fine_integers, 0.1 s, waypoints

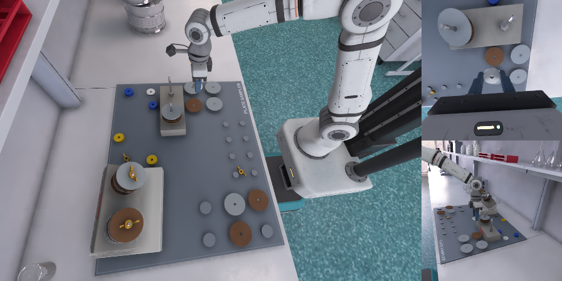R 546 -214 163, 0 -1 -100, -1 -100 1, 36. Base. Camera 618 296 710, -15 -44 -89, -99 13 10
54555,-21438,16348,31314,-128,-53,3649,0,0,0

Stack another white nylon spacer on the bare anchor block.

58667,-18568,18326,31384,-100,-13,2590,1,0,-1
